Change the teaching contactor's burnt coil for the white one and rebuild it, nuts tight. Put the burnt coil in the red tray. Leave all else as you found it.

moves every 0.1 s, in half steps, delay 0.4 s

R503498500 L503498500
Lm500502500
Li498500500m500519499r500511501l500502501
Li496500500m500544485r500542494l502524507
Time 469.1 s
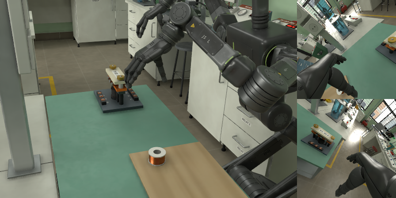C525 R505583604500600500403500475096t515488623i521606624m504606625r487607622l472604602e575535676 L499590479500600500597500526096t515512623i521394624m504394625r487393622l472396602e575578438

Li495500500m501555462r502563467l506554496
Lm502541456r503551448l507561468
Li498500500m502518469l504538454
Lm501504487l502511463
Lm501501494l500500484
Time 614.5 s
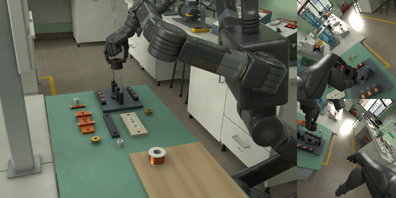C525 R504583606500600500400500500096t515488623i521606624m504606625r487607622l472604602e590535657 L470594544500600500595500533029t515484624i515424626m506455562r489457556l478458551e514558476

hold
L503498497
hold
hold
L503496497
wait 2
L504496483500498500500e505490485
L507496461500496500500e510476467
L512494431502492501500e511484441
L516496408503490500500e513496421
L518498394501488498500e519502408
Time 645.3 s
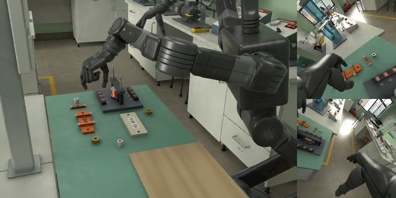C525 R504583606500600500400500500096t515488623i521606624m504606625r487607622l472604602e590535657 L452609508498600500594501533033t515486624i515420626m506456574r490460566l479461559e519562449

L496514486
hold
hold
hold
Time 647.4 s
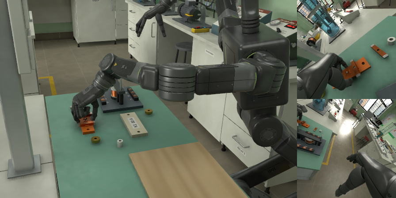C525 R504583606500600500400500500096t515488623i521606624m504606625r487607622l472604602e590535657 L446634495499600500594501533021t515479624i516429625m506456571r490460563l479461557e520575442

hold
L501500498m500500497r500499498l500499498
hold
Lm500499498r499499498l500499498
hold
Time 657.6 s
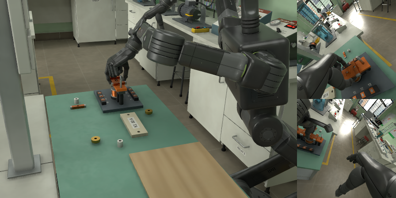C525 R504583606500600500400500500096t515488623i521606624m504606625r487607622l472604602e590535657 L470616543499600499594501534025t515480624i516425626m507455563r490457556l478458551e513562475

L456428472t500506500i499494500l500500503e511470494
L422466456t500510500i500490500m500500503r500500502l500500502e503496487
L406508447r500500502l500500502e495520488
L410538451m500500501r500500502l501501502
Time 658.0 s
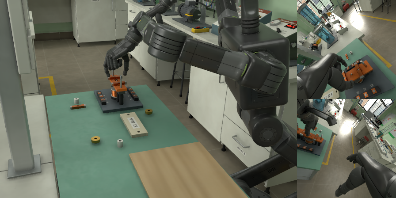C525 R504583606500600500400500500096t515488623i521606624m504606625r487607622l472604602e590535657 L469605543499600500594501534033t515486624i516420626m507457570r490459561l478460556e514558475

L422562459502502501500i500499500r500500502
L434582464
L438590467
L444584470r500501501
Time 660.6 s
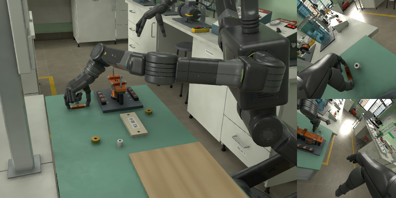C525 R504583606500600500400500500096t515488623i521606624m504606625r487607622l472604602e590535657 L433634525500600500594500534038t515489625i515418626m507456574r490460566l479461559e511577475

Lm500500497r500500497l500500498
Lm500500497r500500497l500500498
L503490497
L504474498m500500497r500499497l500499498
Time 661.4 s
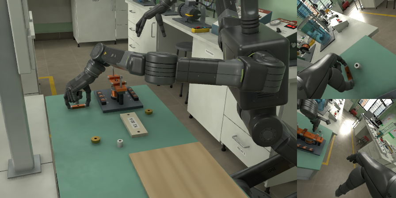C525 R504583606500600500400500500096t515488623i521606624m504606625r487607622l472604602e590535657 L433633525500600500594500534036t515488624i515419625m507456566r490460558l479460553e511577474

L563406531
L569410533t500485498r500498499l500499499
L578426536e515452505
L589450543e513460506
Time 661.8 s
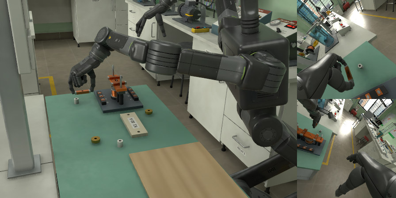C525 R504583606500600500400500500096t515488623i521606624m504606625r487607622l472604602e590535657 L441614529499600500594501534036t515488624i515419625m507455563r490459557l478459552e512566473

L593486546500502500500e506478511
L585528542e498502514
L560548528e495514509
L531550513e493518508
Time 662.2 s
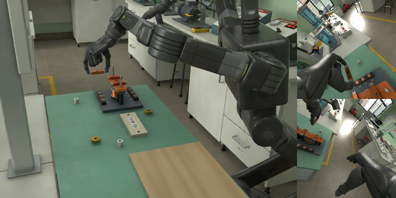C525 R504583606500600500400500500096t515488623i521606624m504606625r487607622l472604602e590535657 L457599537499600500594501534036t515488624i515419625m507455563r490457556l478458551e515556473

L510534504
L503514500
hold
hold
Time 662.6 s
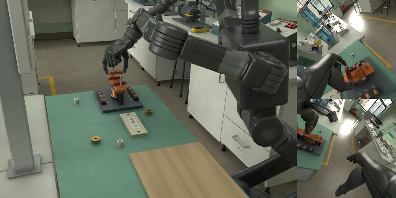C525 R504583606500600500400500500096t515488623i521606624m504606625r487607622l472604602e590535657 L470607543499600500594501533036t515488624i515419625m507455563r490457556l478458551e515557475

hold
hold
hold
L501502498501500498500
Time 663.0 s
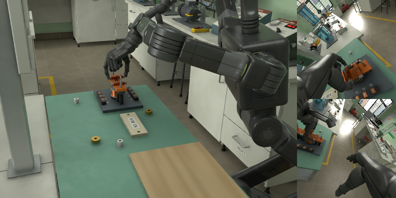C525 R504583606500600500400500500096t515488623i521606624m504606625r487607622l472604602e590535657 L470610544499600500594501533036t515488624i515419625m507455563r490457556l478458551e514558475

L501506498
L501508498
L501508498
L501510498
L504508498
L504504498
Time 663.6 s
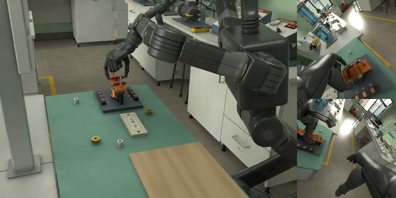C525 R504583606500600500400500500096t515488623i521606624m504606625r487607622l472604602e590535657 L470610544500600500594500533036t515488624i515419625m507455563r490457556l478458551e514559475

hold
L501498498
hold
hold
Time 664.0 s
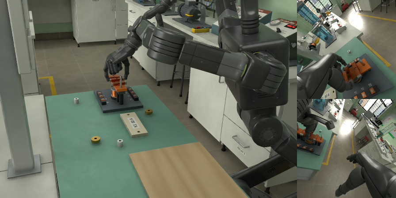C525 R504583606500600500400500500096t515488623i521606624m504606625r487607622l472604602e590535657 L470613544500600500594500533036t515488624i515419625m507455563r490457556l478458551e514560475

L501498498t501492500i501508500
Lt501500500i500500501
Lt500501500i500499500
Lt500502500i500499500
Lt500502500i500498499
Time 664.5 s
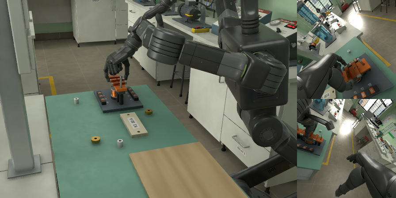C525 R504583606500600500400500500096t515488623i521606624m504606625r487607622l472604602e590535657 L470613544500600500594500533036t515488624i515419625m507455563r490457556l478458551e514560475

L503496497t500503500i500498500
L503482497t500506500i500494500m500501504r500502503l500501503
L503462497t500496500i500503500m500501511r500503510l501503509
L503434487t500489500i500510500
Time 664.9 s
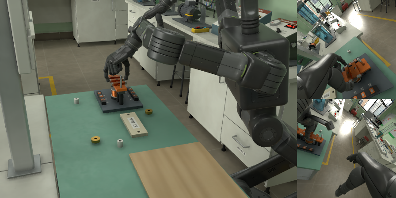C525 R504583606500600500400500500096t515488623i521606624m504606625r487607622l472604602e590535657 L470613544500600500594500533040t515490624i515416626m507455563r490457556l478458551e514561475

L505420470t500488500i500511500
L508438436t500489500i500512500e520468443
L515470404t500491500i500505500
L516494387i500506500
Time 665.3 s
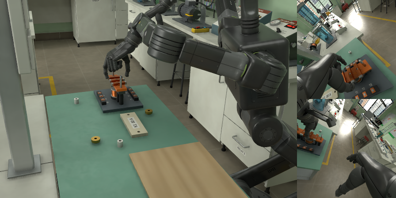C525 R504583606500600500400500500096t515488623i521606624m504606625r487607622l472604602e590535657 L470606543500600500594500533037t515489624i515418626m507457572r490460564l479461558e515557474

L516500384t501498500i500504500
L513508387i500503500e534510403
L515518388t501495499i501507499m500500499r500500499l500500499
L515530391t500499500i500502500m499500500r500500501l501500500
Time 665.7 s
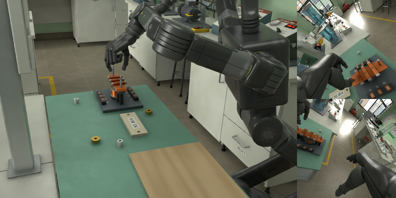C525 R504583606500600500400500500096t515488623i521606624m504606625r487607622l472604602e590535657 L472598529500600500594500533021t515478624i515427626m507456574r490460566l479461560e518553463

L515542394i499500500l501500500
L514548396i499497500m500500501r500500501l500500501e552536416
L514550396e558536421
L513548397e564538423
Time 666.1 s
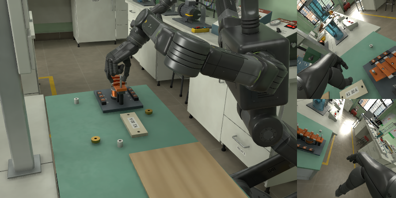C525 R504583606500600500400500500096t515488623i521606624m504606625r487607622l472604602e590535657 L475602503500600501594500533014t516474624i516434625m506456573r490460565l479461559e527558436

L514548398e568538432
L514546401e571538437
L515542407e569532448
L511538427
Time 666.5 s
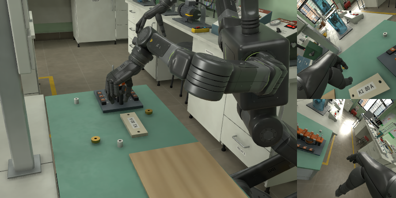C525 R504583606500600500400500500096t515488623i521606624m504606625r487607622l472604602e590536657 L477611484500600500594500533017t515476624i515431625m506456574r490460566l479461560e536564423

L505520454
L504510477
hold
hold
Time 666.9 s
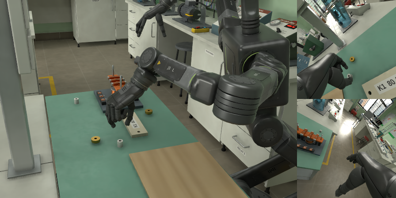C525 R504583606500600500400500500096t515488623i521606624m504606625r487607622l472604602e590535657 L480622462500600501594500533017t515476624i515431625m507456574r490460566l479461560e553573408

hold
hold
hold
hold
hold
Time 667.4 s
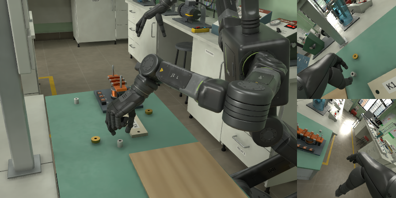C525 R504583606500600500400500500096t515488623i521606624m504606625r487607622l472604602e590535657 L480623459500600500594500533017t515476624i515431625m507456574r490460566l479461560e555574406

L502498501
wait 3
L502506501
L500518500
L500534500
L500540500t500497500i500502500
L500534500t500495500i500504500
L500520500t500495500i500504500
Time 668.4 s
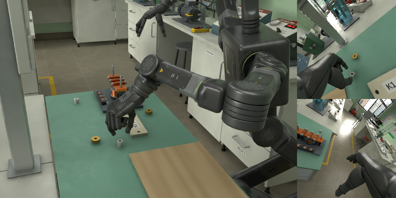C525 R504583606500600500400500500096t515488623i521606624m504606625r487607622l472604602e590535657 L480625460500600500594500533017t515476624i515431625m507456574r490460566l479461560e555575406

L501508498t500495500i500504500
Lt499496500i500505500
Lt499496500
L502498501t500496500i501505500
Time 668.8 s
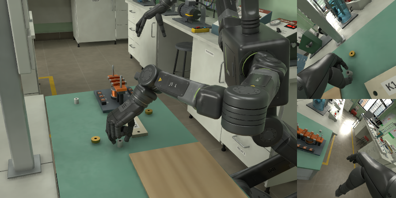C525 R504583606500600500400500500096t515488623i521606624m504606625r487607622l472604602e590535657 L480632459500600500594500533012t515472624i515434625m507456574r490460566l479461560e554577407

Lt500498500i500501500
Lt501496499i501505499m500500499r500500499l500500499
Lt501491497i501509497m500500497r500500497l501500497
Lt501488496i502513496
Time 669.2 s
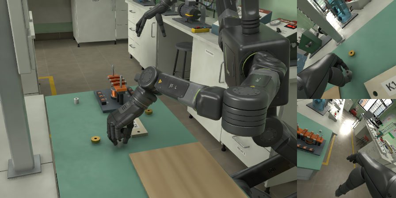C525 R504583606500600500400500500096t515488623i521606624m504606625r487607622l472604602e590535657 L480633459500600500594500533005t515468625i515438626m507456574r490460566l479461560e554578406

Lt501488496m500500497r500500497l501499497
L502490501t501487496i502513496m500500497r500500497l501500497
L502476504m500500497r500500497
L501460520m500500497r500500497l500500498
L498448546e466468524
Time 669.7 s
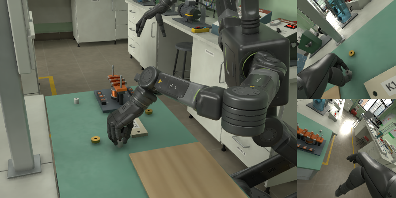C525 R504583606500600500400500500096t515488623i521606624m504606625r487607622l472604602e590535657 L480633459500600500594500533003t515466624i516440625m507456572r490460564l479461557e554578406

L496442571m500500497r500499497l500500498e449460538
L494442583
L496444587m500500497r500499498l500499498
L496446590
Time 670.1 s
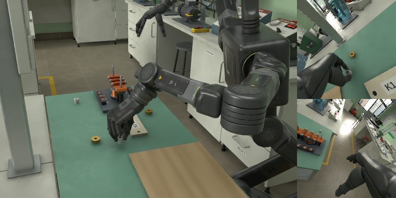C525 R504583606500600500400500500096t515488623i521606624m504606625r487607622l472604602e590535657 L480629461500600500594500533003t515466624i516440625m507456569r490460561l479461555e553576407

L496444590m500500497r500499498
L496444590e447458568
L496446587m500499498r499499499l500499499e453454573
L496446587
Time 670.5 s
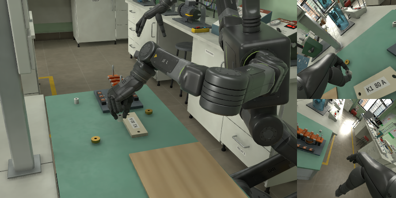C525 R504583606500600500400500500096t515488623i521606624m504606625r487607622l472604602e589534657 L478617477500600500594500533003t515466624i516440625m507456566r490459558l479460553e542569416

L498448591
L498458594500500500500
L495472597
L494484595e469480590
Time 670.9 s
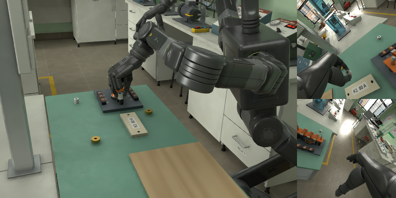C525 R504583606500600500400500500096t515488623i521606624m504606625r487607622l472604602e590535657 L477605498500600500594500533004t515466624i516440625m507455563r490458556l478459551e528558434

L497498577
L499504550
L500508524
hold
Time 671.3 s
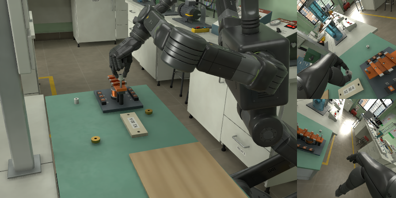C525 R504583606500600500400500500096t515488623i521606624m504606625r487607622l472604602e590535657 L476597519500600500594500533004t515466624i516440625m507455562r490458556l478459551e520553453

hold
hold
hold
hold
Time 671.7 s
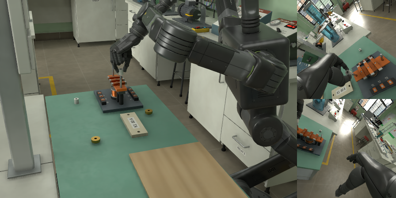C525 R504583606500600500400500500096t515488623i521606624m504606625r487607622l472604602e590535657 L475598529500600500594500533004t515466624i516440625m507455562r490458556l478459551e518553460

hold
hold
L503498497
hold
L503498497
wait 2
L503500497
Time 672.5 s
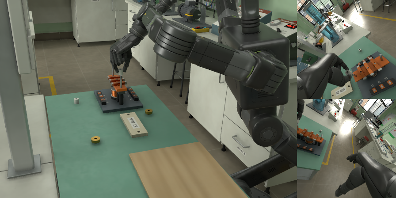C525 R504583606500600500400500500096t515488623i521606624m504606625r487607622l472604602e590535657 L475598528500600500594500533004t515466624i516440625m507455562r490458556l478459551e518553459

L503504497
L500506497
L500508497
L501508498
L504510498
L503510497
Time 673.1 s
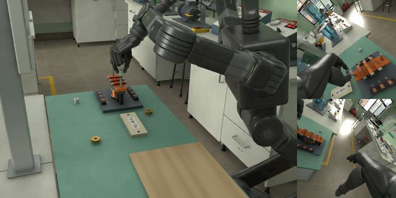C525 R504583606500600500400500500096t515488623i521606624m504606625r487607622l472604602e590535657 L475599528500600500594500533004t515466624i516440625m507455562r490458556l478459551e518554459

L501508498
L501508498
L501508498
L503508497
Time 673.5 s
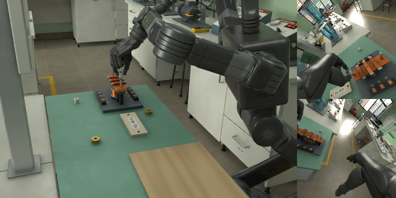C525 R504583606500600500400500500096t515488623i521606624m504606625r487607622l472604602e590535657 L475602528500600500594500533004t515466624i516440625m507455562r490458556l478459551e518555459

L503508497
L501506498
hold
hold
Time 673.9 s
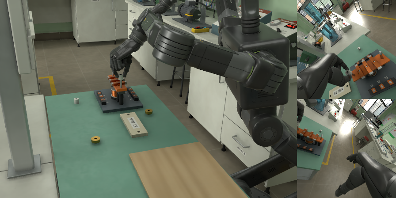C525 R504583606500600500400500500096t515488623i521606624m504606625r487607622l472604602e590535657 L475604528500600500594500533004t515466624i516440625m507455562r490458556l478459551e518556459

hold
L504512498
L504528498
L503532497
L501524498e497508500
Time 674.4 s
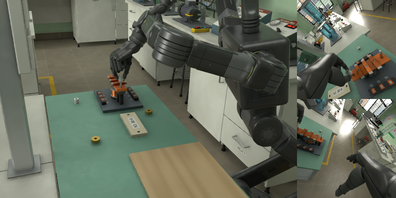C525 R504583606500600500400500500096t515488623i521606624m504606625r487607622l472604602e590535657 L475605528500600500594500533004t515466624i516440625m507455562r490458556l478459551e517557459

L501512498e499500504
hold
L503498497
hold
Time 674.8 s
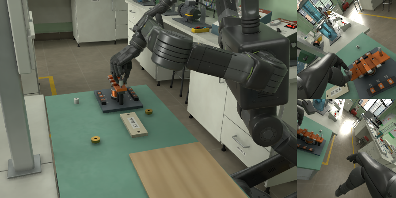C525 R504583606500600500400500500096t515488623i521606624m504606625r487607622l472604602e590535657 L475610528500600500594500533004t515466624i515440625m507455562r490458556l478459551e517559459

hold
hold
Lt500494498i501507498
L501500498t501500500i500501500
